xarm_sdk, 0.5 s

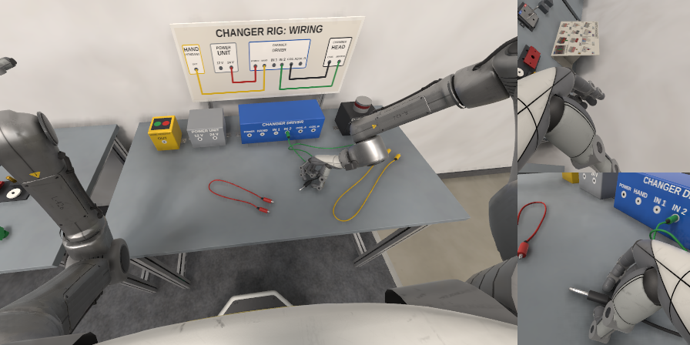R 523 -240 4, -29 37 -88, 83 55 -4, 13, tips 16 30 122, 18 71 123, 7 47 80, -11 43 71. L 557 450 441, 100 -6 5, -8 -95 31, 104, tips 9 10 133, 25 -112 135, 7 -113 135, -11 -113 131. Base. Head -7 53. Camera 129 -9 627, 60 -7 -80, -12 -99 0
right.set_servo_cartesian([523.2, -240.4, 4.1, -177.7, -27.8, 122.6])
right.set_gripper_position(106)
right.move_thumb(16.3, 30.0, 122.3)
right.move_index(17.8, 71.0, 123.1)
right.move_middle(6.7, 47.3, 79.8)
right.move_ring(-11.0, 43.2, 71.2)
left.set_servo_cartesian([556.7, 450.5, 440.6, 80.3, -71.6, 95.7])
left.set_gripper_position(850)
left.move_thumb(8.8, 9.9, 133.1)
left.move_index(24.9, -112.5, 134.8)
left.move_middle(6.5, -112.5, 135.3)
left.move_ring(-11.4, -113.2, 131.3)
base.move(0.0, 0.0, 0.0)
head.move(-6.9, 52.9)

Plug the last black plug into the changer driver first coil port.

right.set_servo_cartesian([522.4, -240.7, 3.0, -177.5, -27.8, 122.6])
right.set_gripper_position(0)
right.move_thumb(18.0, 39.7, 122.3)
right.move_index(18.8, 61.9, 123.6)
right.move_middle(6.7, 47.6, 80.3)
right.move_ring(-11.0, 43.4, 70.6)
left.set_servo_cartesian([556.9, 450.5, 440.5, 80.1, -71.5, 95.8])
